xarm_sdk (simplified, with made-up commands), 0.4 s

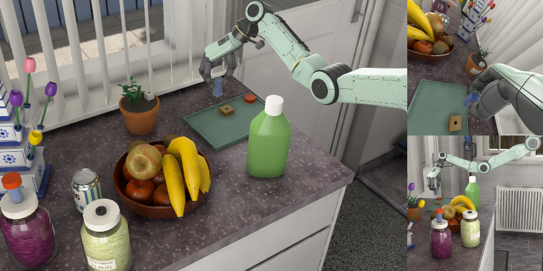R 799 190 159, 0 0 -100, 37 93 0, 24, tips 19 33 148, 32 76 150, 8 77 150, -13 51 68. Base. Camera -345 861 993, 68 -37 -63, -46 -89 2
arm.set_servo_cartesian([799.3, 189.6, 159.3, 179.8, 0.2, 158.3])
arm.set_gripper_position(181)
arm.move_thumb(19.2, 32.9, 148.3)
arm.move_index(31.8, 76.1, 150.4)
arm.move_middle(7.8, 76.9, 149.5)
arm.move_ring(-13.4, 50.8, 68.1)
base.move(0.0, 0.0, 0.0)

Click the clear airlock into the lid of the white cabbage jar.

arm.set_servo_cartesian([784.7, 279.0, 206.9, 179.9, -0.2, 161.1])
arm.set_gripper_position(70)
arm.move_thumb(23.0, 63.1, 137.9)
arm.move_index(28.5, 58.4, 144.4)
arm.move_middle(7.3, 63.2, 143.7)
arm.move_ring(-13.3, 50.7, 68.1)
base.move(-0.1, 0.0, 0.0)
